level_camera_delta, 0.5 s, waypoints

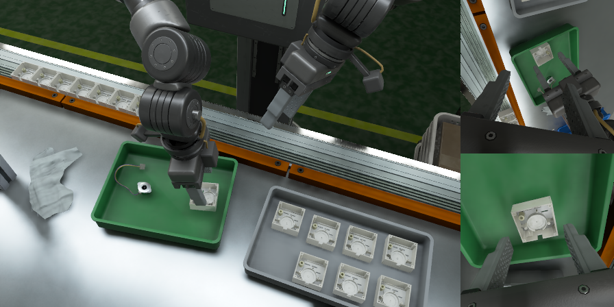R -52 679 403, 17 98 -2, 12 0 99, 61. L 82 529 446, -43 88 -20, -58 -44 -69, 62. Camera 743, 0 82 57, 100 0 0

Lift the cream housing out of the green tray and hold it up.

R501512500 L500500499
